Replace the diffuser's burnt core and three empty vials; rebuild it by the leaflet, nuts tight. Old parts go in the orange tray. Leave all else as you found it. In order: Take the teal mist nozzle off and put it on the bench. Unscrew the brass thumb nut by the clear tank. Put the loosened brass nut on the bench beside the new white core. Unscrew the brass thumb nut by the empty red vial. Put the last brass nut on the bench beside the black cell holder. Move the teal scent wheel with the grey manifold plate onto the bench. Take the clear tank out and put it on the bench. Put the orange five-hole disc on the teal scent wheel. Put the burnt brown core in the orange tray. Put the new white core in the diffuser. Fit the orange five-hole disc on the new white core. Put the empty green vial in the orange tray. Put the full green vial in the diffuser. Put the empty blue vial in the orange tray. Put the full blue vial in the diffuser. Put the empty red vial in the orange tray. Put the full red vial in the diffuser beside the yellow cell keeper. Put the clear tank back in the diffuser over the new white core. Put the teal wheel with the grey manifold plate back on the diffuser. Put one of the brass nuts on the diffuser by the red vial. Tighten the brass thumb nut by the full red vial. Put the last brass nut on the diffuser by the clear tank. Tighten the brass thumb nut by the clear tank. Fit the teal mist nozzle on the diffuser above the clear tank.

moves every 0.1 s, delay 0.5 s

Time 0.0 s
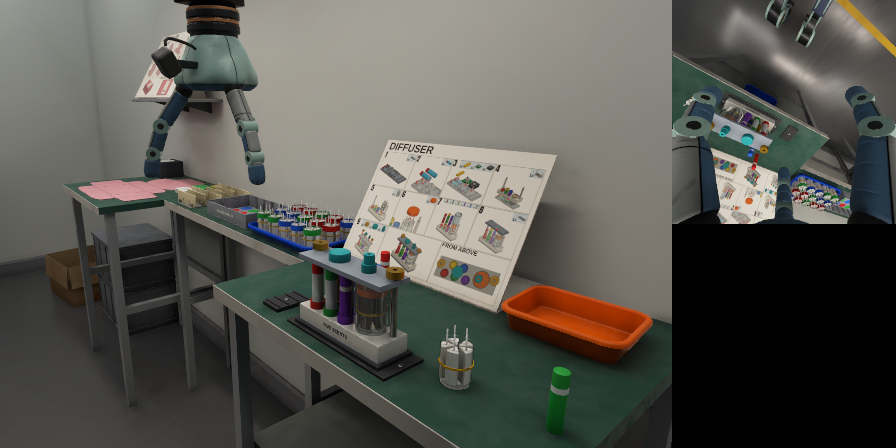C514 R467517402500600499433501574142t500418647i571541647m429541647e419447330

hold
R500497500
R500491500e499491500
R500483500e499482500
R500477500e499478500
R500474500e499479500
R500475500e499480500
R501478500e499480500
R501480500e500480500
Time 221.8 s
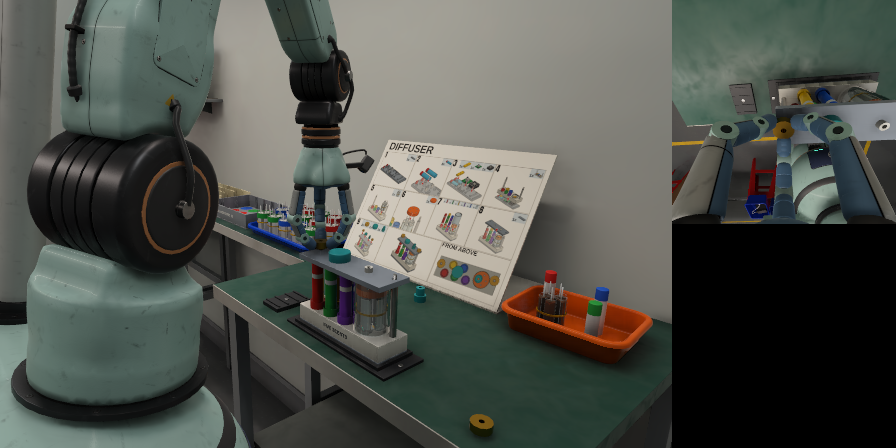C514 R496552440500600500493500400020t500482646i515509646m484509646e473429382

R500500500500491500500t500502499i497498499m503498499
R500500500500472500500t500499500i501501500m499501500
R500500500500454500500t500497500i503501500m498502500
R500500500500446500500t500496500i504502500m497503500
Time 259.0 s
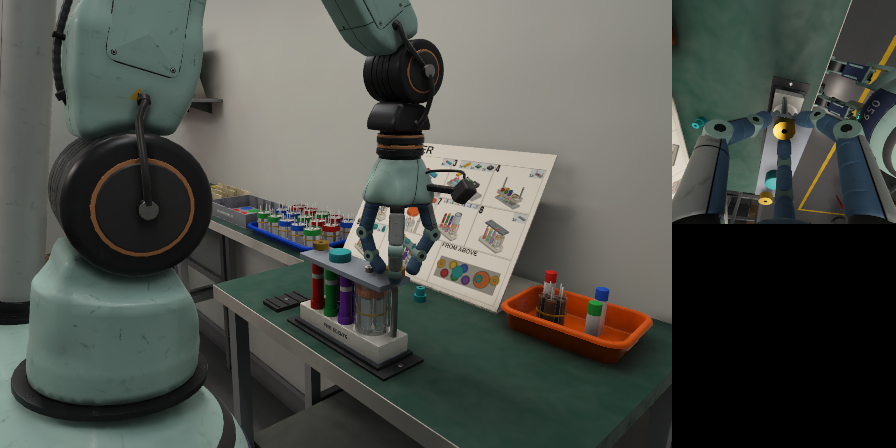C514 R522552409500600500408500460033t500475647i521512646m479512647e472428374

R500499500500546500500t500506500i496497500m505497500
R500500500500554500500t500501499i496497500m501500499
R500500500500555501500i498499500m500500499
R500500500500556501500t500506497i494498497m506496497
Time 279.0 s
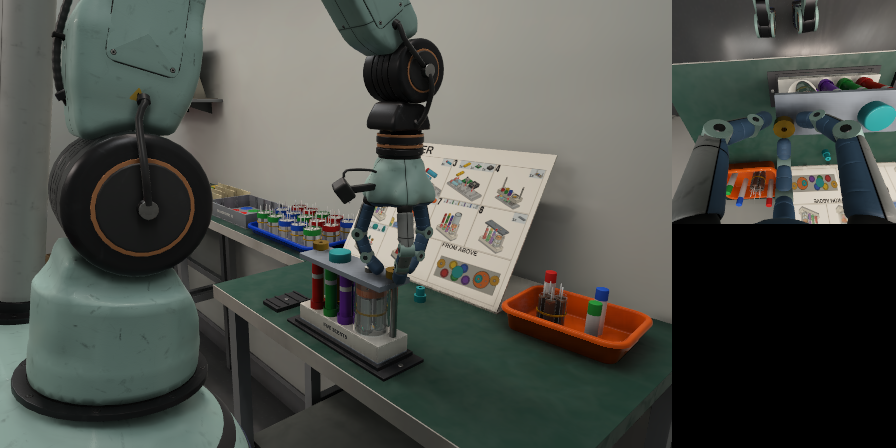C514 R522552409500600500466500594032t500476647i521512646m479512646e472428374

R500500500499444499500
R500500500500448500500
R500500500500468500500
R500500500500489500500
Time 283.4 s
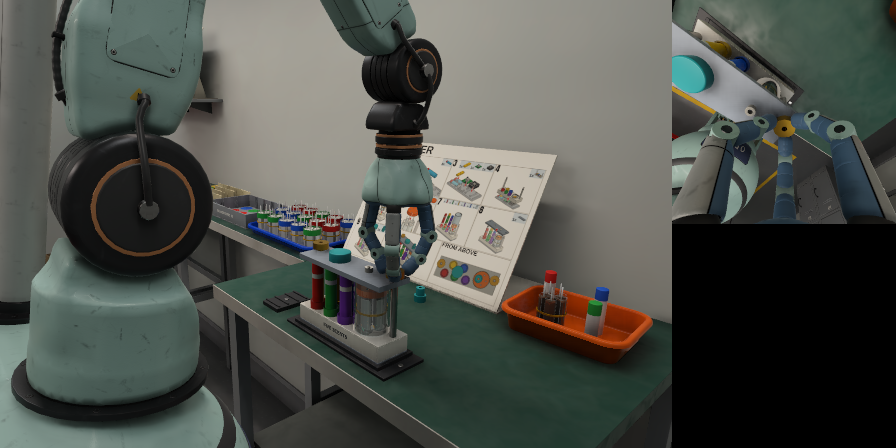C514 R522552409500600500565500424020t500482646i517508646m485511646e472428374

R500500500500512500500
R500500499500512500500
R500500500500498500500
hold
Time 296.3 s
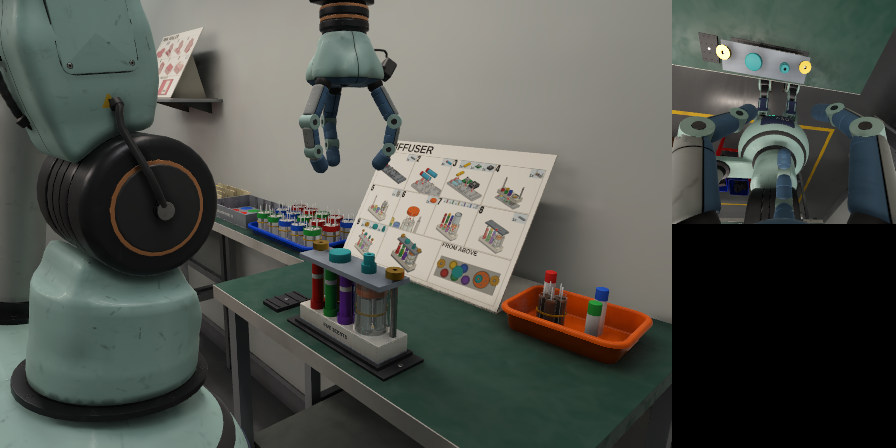C514 R504515407501600494534494406070t500457646i537522646m463522647e448426349

hold
hold
hold
hold
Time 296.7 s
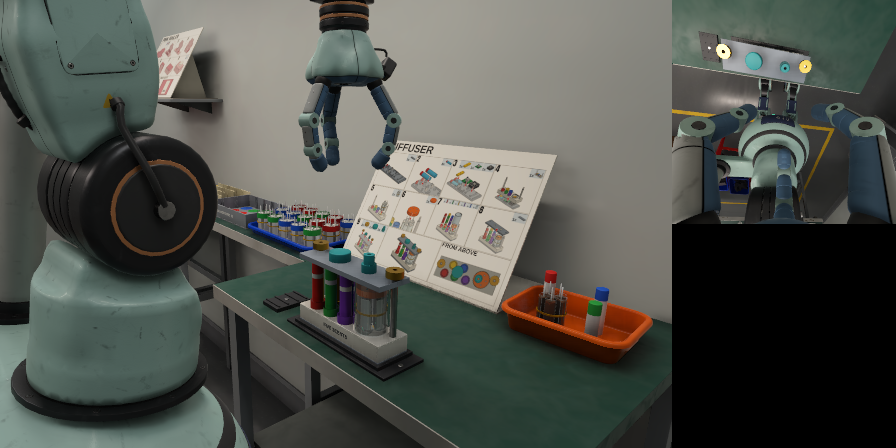C514 R504515407501600494534494406070t500457646i537522646m463522647e449426349

hold
hold
hold
hold
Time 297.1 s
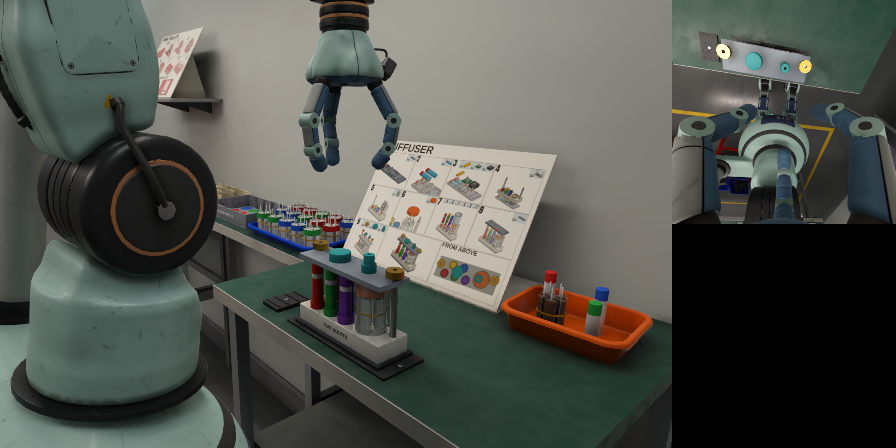C514 R504515407501600494534494406070t500457646i537522646m463522647e449426349

done
